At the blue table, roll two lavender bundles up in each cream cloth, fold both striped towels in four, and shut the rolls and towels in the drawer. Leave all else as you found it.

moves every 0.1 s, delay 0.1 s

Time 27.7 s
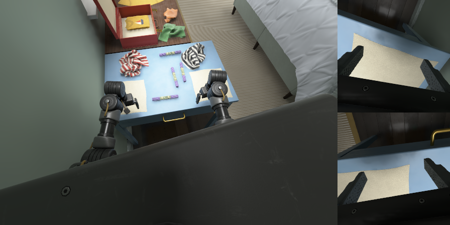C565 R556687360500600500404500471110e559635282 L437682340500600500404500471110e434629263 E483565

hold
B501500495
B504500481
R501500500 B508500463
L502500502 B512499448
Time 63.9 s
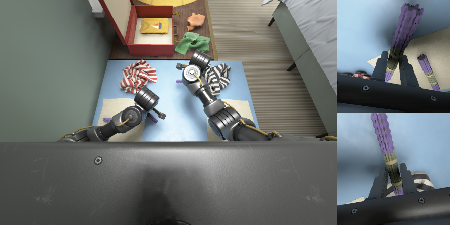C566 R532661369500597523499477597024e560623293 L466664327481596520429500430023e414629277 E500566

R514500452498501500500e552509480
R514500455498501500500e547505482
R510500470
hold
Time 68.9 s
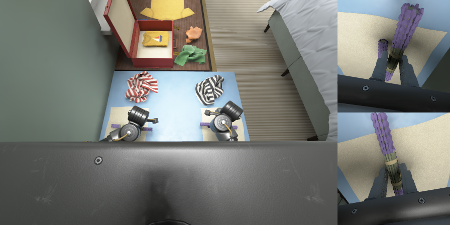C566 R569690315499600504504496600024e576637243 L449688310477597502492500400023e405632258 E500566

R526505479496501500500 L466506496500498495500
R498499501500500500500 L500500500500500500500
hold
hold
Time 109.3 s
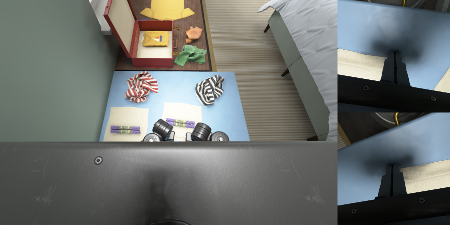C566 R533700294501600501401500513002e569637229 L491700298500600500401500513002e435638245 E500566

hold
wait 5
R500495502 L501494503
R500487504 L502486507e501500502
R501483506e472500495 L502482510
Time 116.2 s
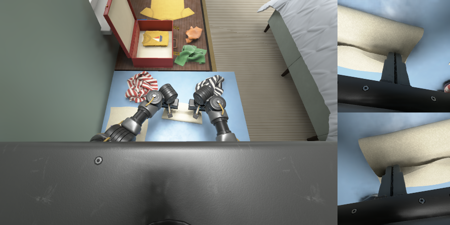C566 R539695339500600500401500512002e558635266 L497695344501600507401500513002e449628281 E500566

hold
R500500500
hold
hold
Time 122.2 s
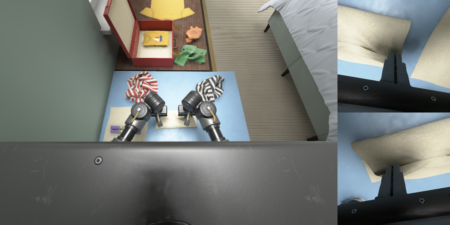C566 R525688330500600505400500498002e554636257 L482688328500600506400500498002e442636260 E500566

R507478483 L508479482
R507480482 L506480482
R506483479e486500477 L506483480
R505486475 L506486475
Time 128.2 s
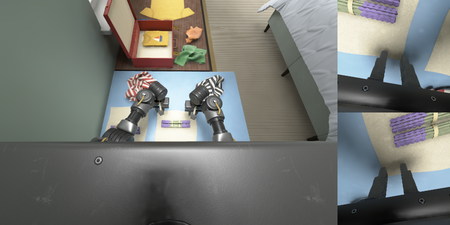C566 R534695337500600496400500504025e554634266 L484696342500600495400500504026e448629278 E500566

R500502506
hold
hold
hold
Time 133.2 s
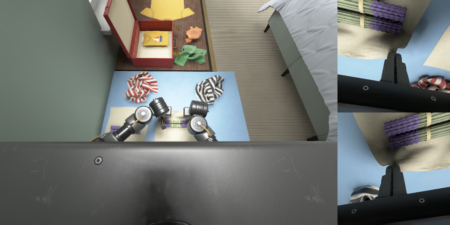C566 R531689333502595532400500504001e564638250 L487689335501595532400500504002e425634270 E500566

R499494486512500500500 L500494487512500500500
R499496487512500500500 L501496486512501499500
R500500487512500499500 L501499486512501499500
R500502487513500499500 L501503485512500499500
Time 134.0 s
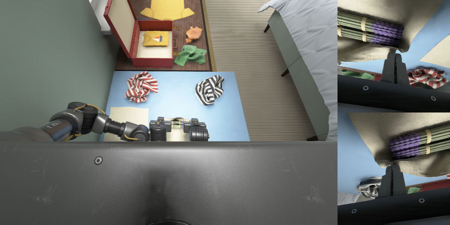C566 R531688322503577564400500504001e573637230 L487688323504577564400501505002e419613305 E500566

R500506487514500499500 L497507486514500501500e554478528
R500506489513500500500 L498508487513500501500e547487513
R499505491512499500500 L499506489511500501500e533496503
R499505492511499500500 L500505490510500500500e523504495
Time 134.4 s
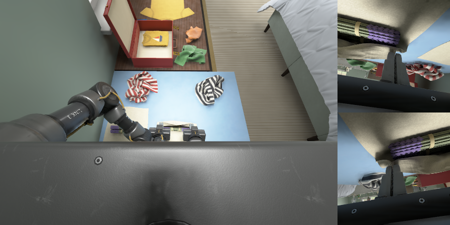C566 R530690317503565576400500504001e574636224 L486690320504564576400500505002e435606313 E500566

R499503494507500500500 L500503493506500500500e513506493
Le505504495
L500501498
hold
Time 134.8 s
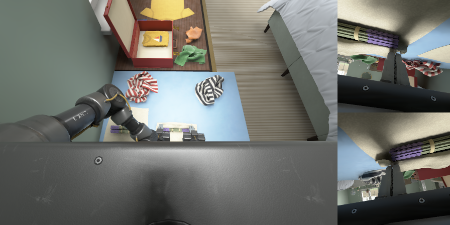C566 R530692315503558581400500504001e575635222 L486691318504559581400500505002e442607312 E500566

hold
hold
R500500500
L501501499
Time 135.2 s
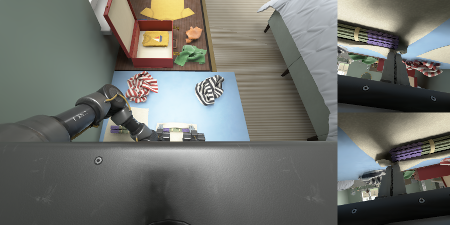C566 R530692315503559581400500504001e575635222 L486691318504559581400500505002e441607312 E500566

hold
hold
hold
R500500500500500500510 L500500499500500500510
R500500500500500500508 L500500500500500500508
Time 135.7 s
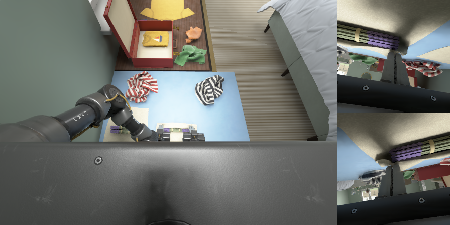C566 R530692315503559581400500504001e575635222 L486692317504559581400500505002e442607312 E500566

L500500500
hold
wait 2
R500500500500500500511 L500500500500500500511
hold
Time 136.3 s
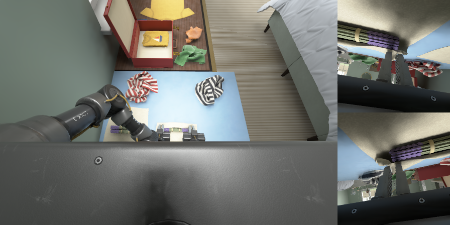C566 R530692315503559581400500504009e575635222 L486692317504559581400500505009e442607312 E500566

hold
hold
hold
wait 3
R501498498 L499498498
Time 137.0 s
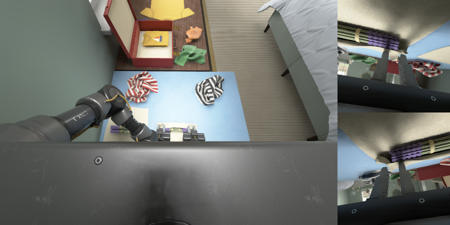C566 R530692315503559581400500504020e575635222 L486692317504559581400500505020e442607312 E500566

R504496496 L496496496
R507494493 L493494494
R508493492 L492493493
R507492492500500500503 L493492492500500500503
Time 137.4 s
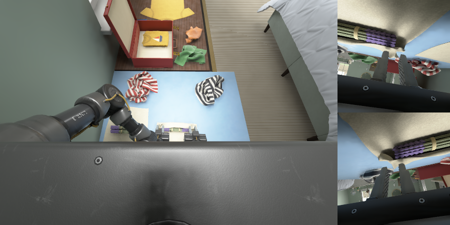C566 R532690314503559581400500504020e576634220 L484690315504559581400500505020e441607312 E500566

R506491493 L493491492
R506491492500500499504 L493490493501500500506
R506491492 L494490493
R505492493 L495492494
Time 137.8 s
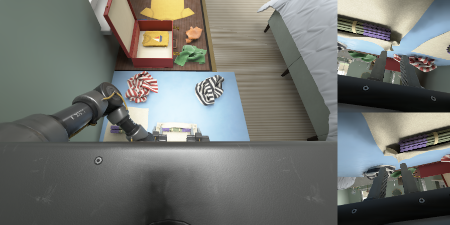C566 R535686310503559581400500504026e579633217 L482686312504558581400500505026e439606313 E500566

L497496496
hold
hold
hold
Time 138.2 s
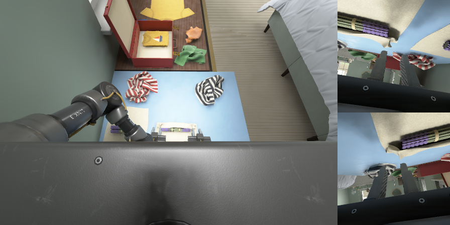C566 R536685309503559581400500504026e581632215 L480685311504558581400500505026e438605314 E500566

hold
R502501506496499500500 L507501504495499500500
R503502512492498501500 L514503509491498500500
R504502517489498501500 L517503512489497500500
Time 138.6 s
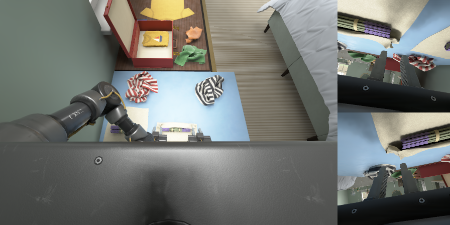C566 R536685311503561579400500503026e581632216 L482685312503562579400500504026e437605314 E500566

R504503517488498500500 L516504512488498500500
R503503514486498500500 L512503511486499500500
R502503510483499500500 L507502509484500500500
R501501508482500500500 L504501508482500500500
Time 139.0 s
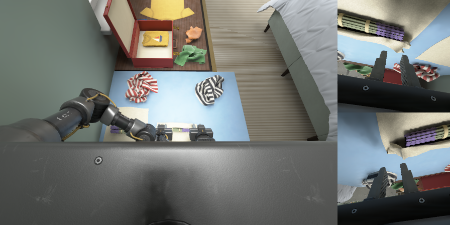C566 R538686317500577564400500501026e582634226 L488686317500577564400500501026e422612306 E500566

R500501507482500500500 L503500508482500500500
R501501507483500500500 L503500508483500500500
R502501507483500500500 L503500508484501500500e503537434
R502501508482500500500 L503501509484501500500e522533435
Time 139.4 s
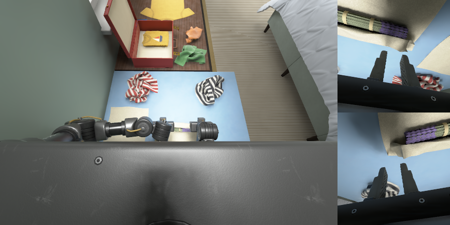C566 R538687320500590543400500501026e579636236 L490687321500591542400500501026e416628281 E500566

R502501508482500500500 L502501508484500500500
R501501505486505502500 L500502504487495499500
R500501501491512503503 L498501500492488497503
R498500499495517503500 L497500498496483497500
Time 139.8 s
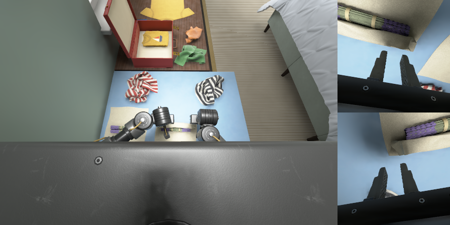C566 R538687322500597526400499505026e574637242 L490687323500597525400501497026e426635265 E500566

R498500498497518503500 L497499498497481497500
R499500498497518503500 L498500498497482497500
R498500498497518503500 L498500498497482497500
R498500499497518503500 L497500499497482497500
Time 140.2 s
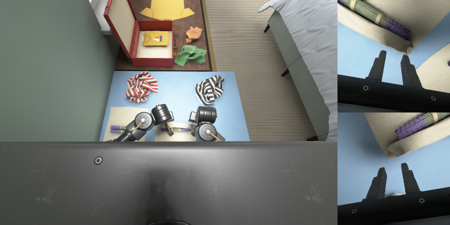C566 R538687322502598520406495533029e575637249 L488687322498598520405505468029e431636261 E500566

R498501499497518503500 L497500499497482497503
R498500499497519503503 L497500498497482497500
R498500498496518504500 L497500498497482497500
R498500499497518504500 L497500499497482497500
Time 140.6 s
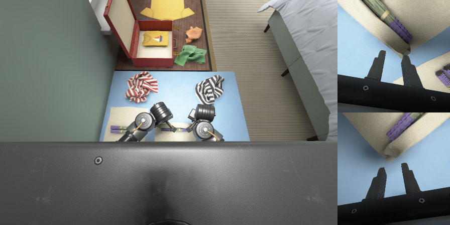C566 R537687321502599515418493557032e574637253 L487687321498599515417507445032e433637258 E500566

R498500498497518503500 L497500499497481497500
R498500499497518503500 L497500498497481497500
R498500498496518503503 L497501498497482497503
R497500499497518503500 L497500499497483497500
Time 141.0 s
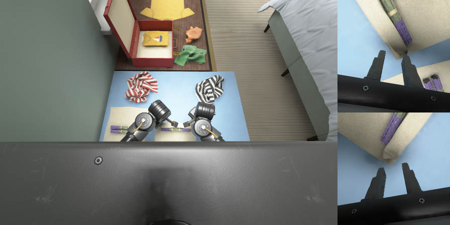C566 R536687320501599511433492574035e573636255 L486687321499599511432507427035e435637257 E500566

R498500499497518503500 L497500499497482497500
R498500499497518504500 L498500499497482496500
R498500498496518504500 L498500498497482497500
R497500498496518503500 L497500498497482497500
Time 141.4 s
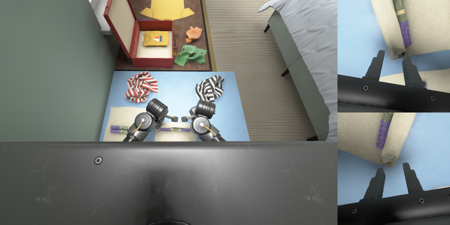C566 R535687320498600507455493589035e571636257 L485688320502600506453506412035e438637254 E500566

R497500499497518503503e495501500 L497500499497482497503
R497500499497518503500 L498500499497482497500
R498500499497518503505 L498500499497482497505
R498500499497518503500e493500499 L497500499497482497500
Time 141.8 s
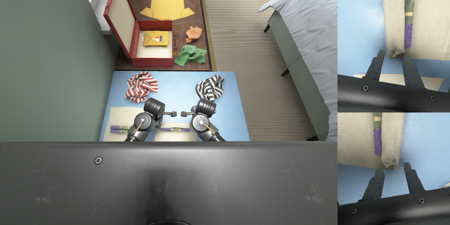C566 R534687319494600502483497598040e569636258 L484687320506600502481503402040e441637252 E500566

R497500499497517503500 L497500499497483497500
R497500499497513502500e493501495 L498500499498487498500
R499500500499506501500 L500500500499494499500
L500500500
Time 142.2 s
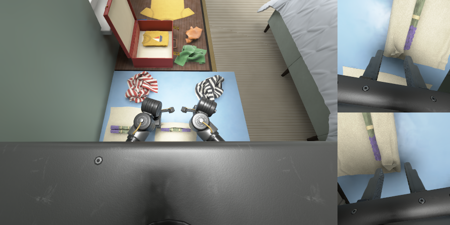C566 R533687319492600500501500600040e566637257 L483688319508600500499500400040e443637251 E500566

hold
hold
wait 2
L499499501
hold
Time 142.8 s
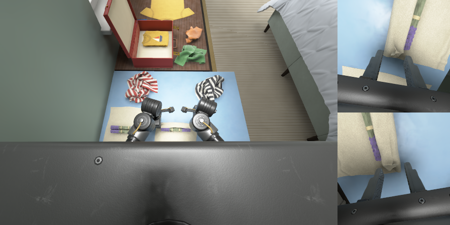C566 R533687319491600500501500600040e566637256 L483688319508600500499500400040e443637251 E500566

hold
hold
R500504500500500500497 L501504501500500500497
R499508501500500500494 L501508501500500500494
R498510501 L501510501
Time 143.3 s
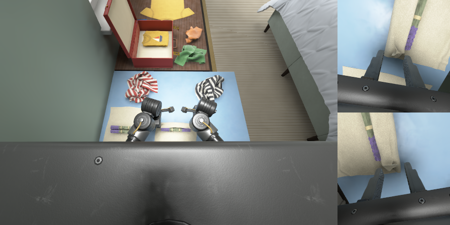C566 R533689319491600500501500600034e563637255 L483689320508600500499500400034e443637251 E500566

R498510501 L501510501
R498510501 L502510501
R499509501500500500492 L502509501500500500492
R500506500 L502506500
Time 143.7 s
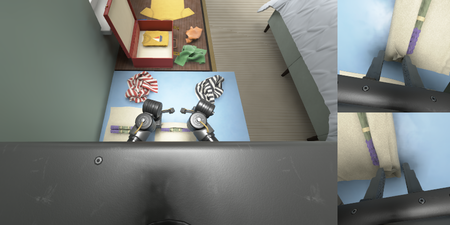C566 R533693320491600500501500600026e557637253 L484693320508600500499500400026e444637251 E500566

R500502499500500500495 L501502499500500500495
R500500498
R500499498500500500495 L500499498500500500494
R500500498 L500500498
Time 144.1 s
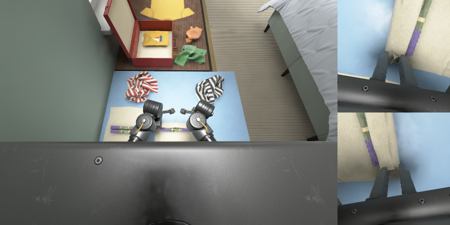C566 R532694319491600500501500600016e557637253 L484694320508600500499500400015e444637251 E500566

R500500499500500500494 L500500498500500500495
R500500498
R500500498500500500497 L500500498500500500497
R500500498
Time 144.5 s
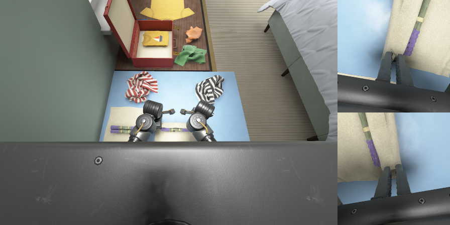C566 R532694319491600500501500600005e557637252 L484694319508600500499500400005e444637250 E500566

R500500498500500500497 L500500498500500500497
L499500498
R500500499
L500500499
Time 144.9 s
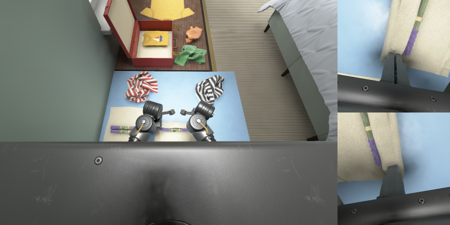C566 R532694318491600500501500600000e557637252 L484694319508600500499500400002e443637250 E500566

hold
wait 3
R500495500
R500490500500500500511
R500491500
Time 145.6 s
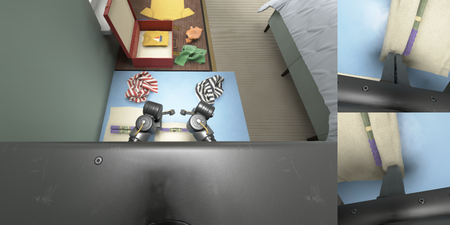C566 R532693318491600500501500600000e558637252 L484694319508600500499500400002e443637250 E500566

R500495501500500500521
R500497502
R500497502500500500511
R500497502
